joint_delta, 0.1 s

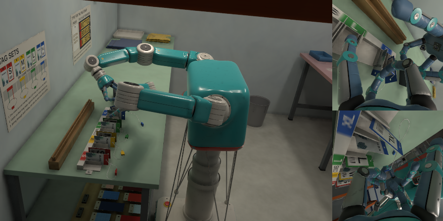R joints 99 25 -90 42 -29 105 48, 481 -54 122, -67 34 -66, -70 0 71, 12, tips 0 -13 112, 96 0 108, 0 13 111, -96 0 109. L joints 102 35 -91 122 -145 69 117, 466 -30 96, 69 -39 -61, 66 0 75, 0, tips 0 4 111, 82 0 119, 0 -4 111, -81 0 119. Torso joints 310. Base. Camera 227 1302 788, 0 -89 -46, -100 -5 8

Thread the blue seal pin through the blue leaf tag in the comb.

R499501500501500499500501t500500500i499500500m500500500r500500500 L500499500499500501500500t500497497i500500500m500504496r501500500 B500500500
